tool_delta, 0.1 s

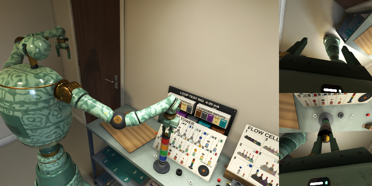R 188 658 759, -1 100 0, 87 1 -49, 24. L -649 436 1466, 0 100 0, 91 0 -40, 110. Base. Camera 943, 2 46 89, 100 -4 0

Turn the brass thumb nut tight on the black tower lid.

R500500502500500534476 L500500500 B500500500
